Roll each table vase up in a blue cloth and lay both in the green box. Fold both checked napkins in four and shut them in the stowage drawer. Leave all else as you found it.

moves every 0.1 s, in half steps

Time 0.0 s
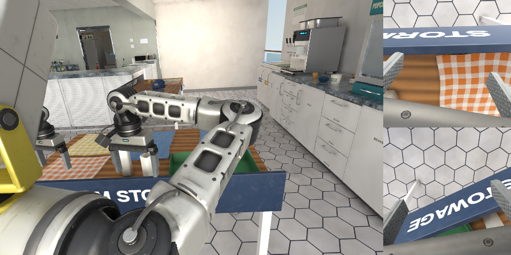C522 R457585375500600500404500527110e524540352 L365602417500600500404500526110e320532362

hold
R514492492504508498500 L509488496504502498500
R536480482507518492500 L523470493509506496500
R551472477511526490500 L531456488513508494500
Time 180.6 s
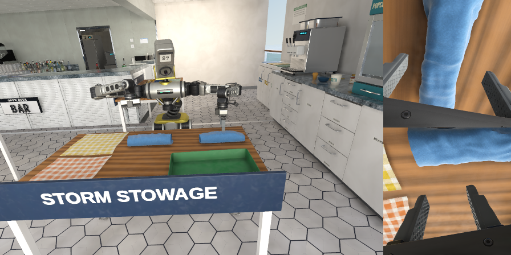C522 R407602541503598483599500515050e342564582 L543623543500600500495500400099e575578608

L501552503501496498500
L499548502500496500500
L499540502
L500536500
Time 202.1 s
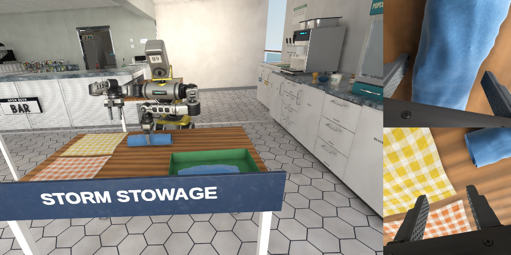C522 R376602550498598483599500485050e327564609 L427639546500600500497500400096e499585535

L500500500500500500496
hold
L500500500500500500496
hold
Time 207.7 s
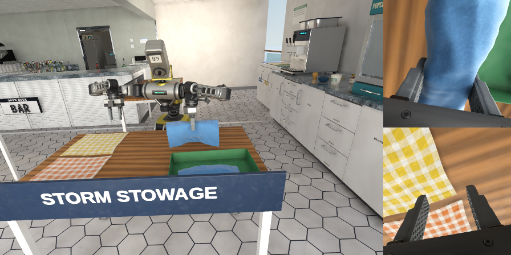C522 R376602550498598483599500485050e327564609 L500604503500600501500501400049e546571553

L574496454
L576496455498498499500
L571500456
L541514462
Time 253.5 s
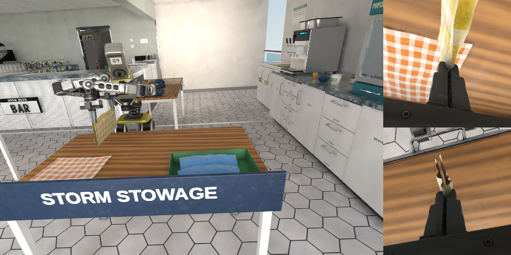C522 R357597594503600500600497498002e286553580 L356597524503598479600497498002e414561572

R550502502500500488500 L551502500502500489500
R556500503500500488500 L556500501500500488500e534490502
R562500502500500488500 L562502502498500487500
R566502502499500486500 L566500502499500486500
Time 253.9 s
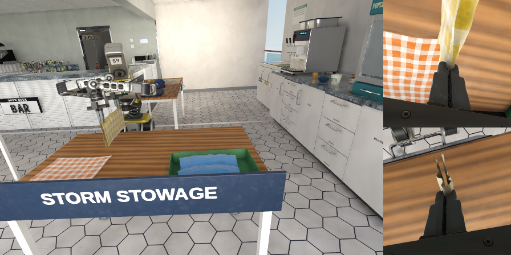C522 R370597595512599500599488498002e294554578 L368598524511597479599488498002e422560573

R569502502500500484500 L570502500502500485500
R572502501500500484500 L570502500499500486500e542484509
R573502502500500484500 L572502501499500486500e546476513
R575502503500500484500 L573500502500500484500e543482514
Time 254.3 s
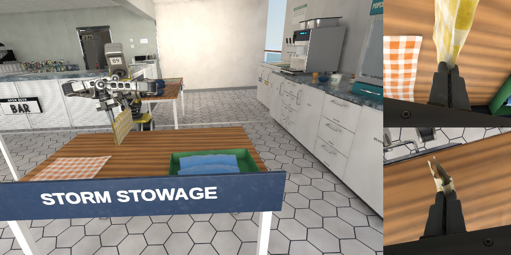C522 R385598595523597500597477498002e304555577 L384598524522595479597477498002e432558574

R573502502500500484500 L573502502500500484500e540482515
R572502501499500486500 L572502501499500486500e539480516
R569500502499500486500 L569500502499498486500e537490515
R566502502499500486500 L567500501501500487500e534496513
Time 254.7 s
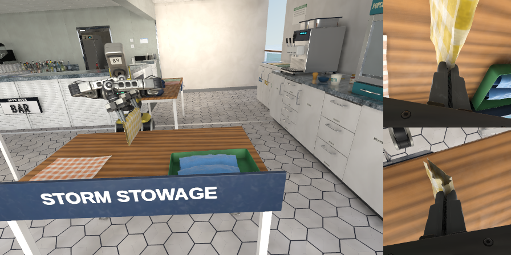C522 R399598595532595500595468498002e314556576 L398598524531592478595468499002e441555578

R562502502499500486500 L563502500501500487500e531496514
R559500503499500486500 L557502502500500488500e527488516
R553500501500500488500 L553500501500500488500e523482516
R547500500501500491500 L547500500499500490500e521486515
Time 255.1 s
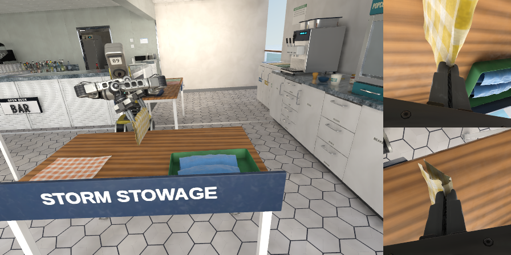C522 R414599595542591499591458498002e322558577 L413599525541589479591458498002e447552581

R541500501501500491500 L539500500498500492500
R531502502501500491500 L532502501500500493500
R516510500 L517510499
R504520500 L503520499
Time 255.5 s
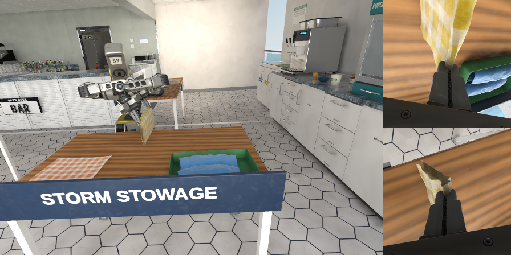C522 R421600595547588499588453498002e326560578 L420600525545587479588453499002e451552583

R497526501 L496526500
R492528502 L493528500499500497500
R486528501500500496500 L486530501500500496500
R479530499500500493500e467514489 L479530499500500493500
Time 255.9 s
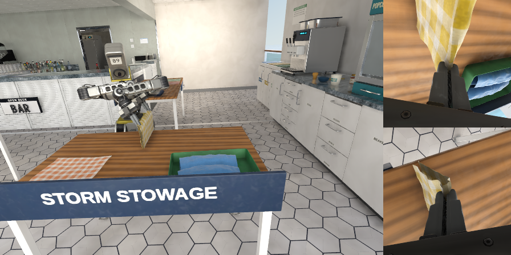C522 R420606595548588499588452498002e324564577 L418606525547586479588452499002e449555581

R474532501500500493500 L475532499500500493500
R471534501500500496500 L472534500
R469534500500498496500 L469534500499500497500
R468536499500500496500 L468536499500500496500
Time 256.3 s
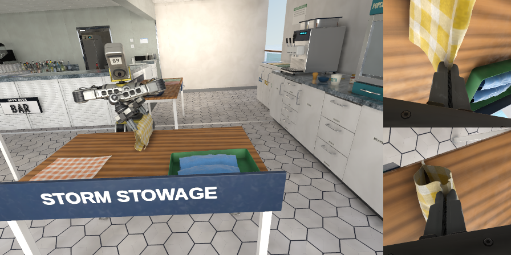C522 R414613595552585499585448499002e316568575 L412613525550584479586448499002e443558578

R465536500500500496500 L465536500499500495500
R464536502500500496500 L463536499499500495500
R462536501500500496500 L463536499500502496500e458514484
R461534500500500493500 L462534501501502494500e454510487
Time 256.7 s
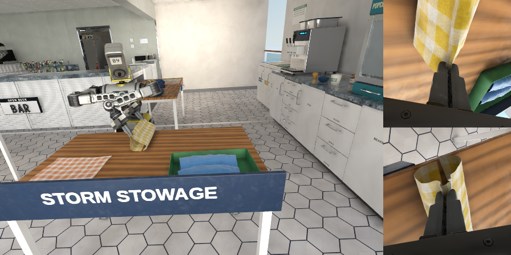C522 R405621595555584499584445498002e307573574 L404621525554582478583445499002e435562574

R460534501 L461534500500500493500e453516488
R460534501500500496500 L461534500499500495500
R462532501501500494500 L462532501499500495500
R464532502501500494500e454518507 L462530501500500496500
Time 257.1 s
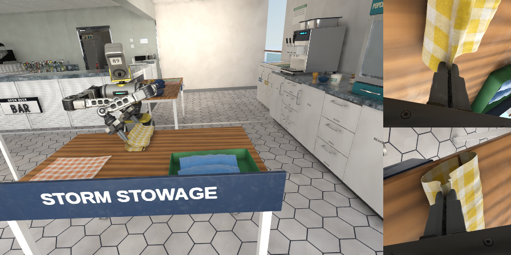C522 R397629596559581499581441498002e296579574 L396629525557579478581441499002e425566572

R464528502500500496500e455514508 L463528499500500496500
R465526500500500496500 L465526500499500495500
R467524501500498496500 L465524500
R468522502 L468522499499502497500
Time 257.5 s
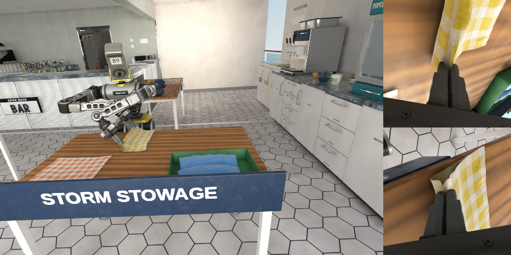C522 R389634596562579499578438499002e286583577 L388634525560577478579438499002e415571571

R471518501499500497500 L472518500500502496500
R474516501500500496500 L475516499
R477514500 L477514500499500497500
R481512500501500498500 L479510499
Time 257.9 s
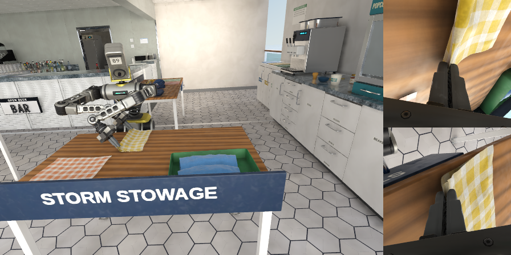C522 R383638596564577499577436499002e278586580 L382638525562575478577436499002e408575571

R488506500 L488504500
hold
hold
hold
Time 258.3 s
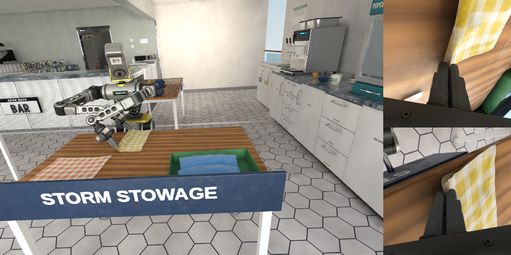C522 R381639596564577500577436498002e277587581 L380639526562575478577436499002e406576572

hold
R500500500498500499524 L501500498501500498524
hold
R500500500 L499502502500500500500
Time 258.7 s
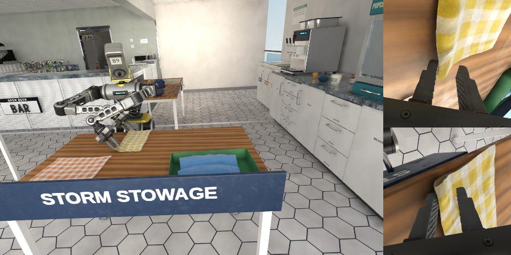C522 R381639596564577499577436499026e276587581 L380639525563575478577436498026e405576572

hold
L500500500
hold
R496496500 L497496501
R488486500 L489486503
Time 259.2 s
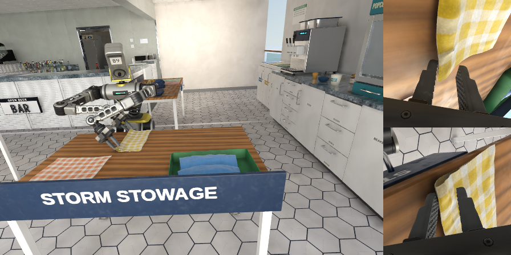C522 R381638596564577499577436499026e276587581 L380638526562575478577436499026e406576572

R478472498500500500509 L477472507500500500509
R465460500e466458514 L465460512
R455458497500500504500 L464460509499500502500
R447470487499500518500 L477478500499500506500
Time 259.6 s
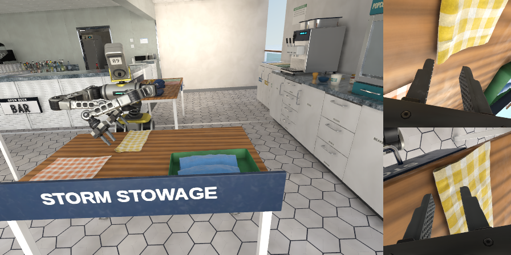C522 R372630595562579499579438499035e269579584 L373631527561576478578437499035e401572573

R442482477498502527500 L488494488498500511500
R440486471497502528500 L491500483498500515500
R440486471496500530500 L490500485498502515500
R439486473498500531503 L492500486498502515500
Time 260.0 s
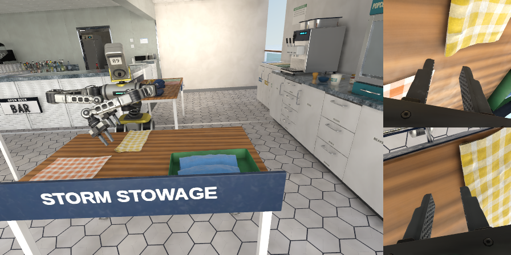C522 R359627589543590496590457500037e264568587 L371630524553582477584445499035e403572572

R438486472498502531500 L492498486498500515500
R438484472496502530500e495460513 L490498485499500513500e507492500
R439484473496502530500 L489500487497500512500
R438484472497502533500 L489500487496500514500
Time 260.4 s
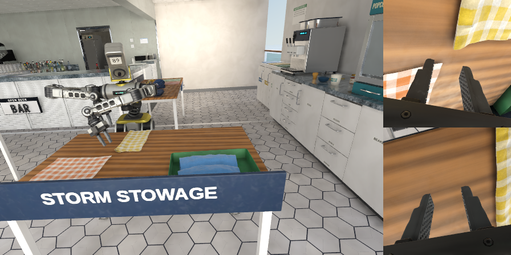C522 R345623584521598493598479499038e262560590 L369630521544586475589455500035e405571572

R438484472498500531500 L490502485498502515503
R439482473496500530503 L490500485499502513500
R443488463495502525500 L489498487499500513500
R456500437493502515500 L489498487498500515500
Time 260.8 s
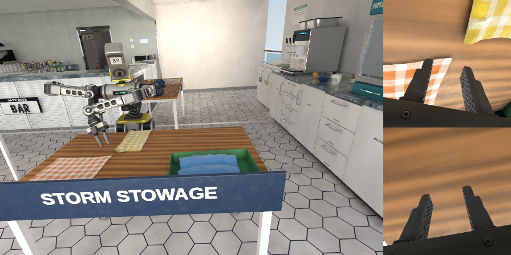C522 R332620576501600491600499498041e261556593 L367630518534590474594465500038e407571572

R469508416492500505500e492504505 L492500486498502515500
R473512409492500502500 L492500486499502513500
R473512409490500501500 L489498487497500512500
R472512411491500499500 L489498484497500512500
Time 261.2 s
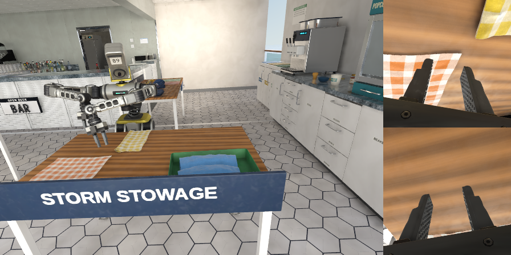C522 R326623556499599485600500498041e260558593 L364630515524593472597474500038e410571571

R473512409491500499500 L490498485498500515500
R473512409490500501500 L492498486498502515500
R475510410490500501500e512508488 L492500486499502513500
R473510409491500499500e514506488 L489500487499500513500
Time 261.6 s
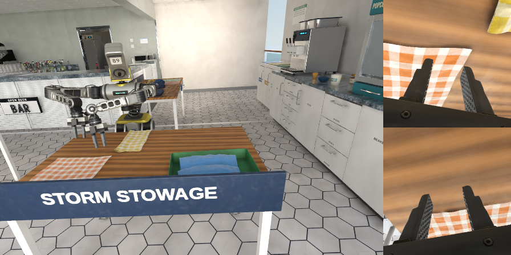C522 R319625536499598478600500498041e262561590 L362629512514595471599485499038e412572571

R473512409491500499500 L489498487498500515500
R472512411491500499500 L490498485496502514500
R475510410488500500500 L490496485497502512500
R473510409488500500500 L489496487499500513500
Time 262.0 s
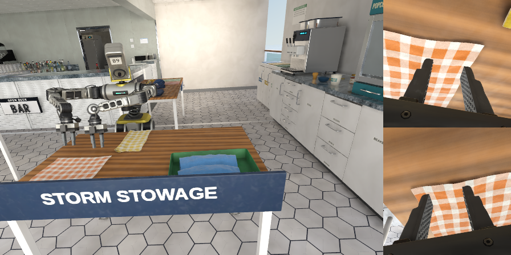C522 R313628516499596472600500498041e266565587 L360629509504595470600496498038e414573571

R479518422491500499500 L492508486499500513500
R490536450e524522484 L496530484
R499548474e520520486 L499548483
R501552482 L498554485
